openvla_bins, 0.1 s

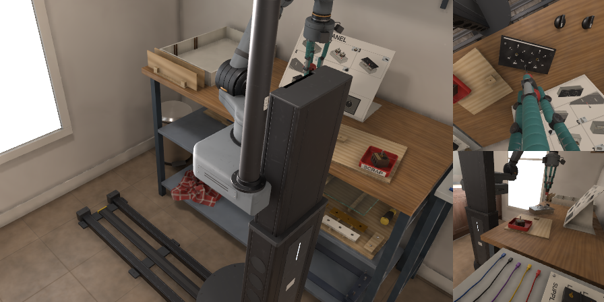R 312 -288 1508, -4 80 60, -91 -27 30, 31. Base. Camera 1745, 5 -80 -60

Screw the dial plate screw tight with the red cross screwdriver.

128 128 127 130 97 104 0 128 128 128
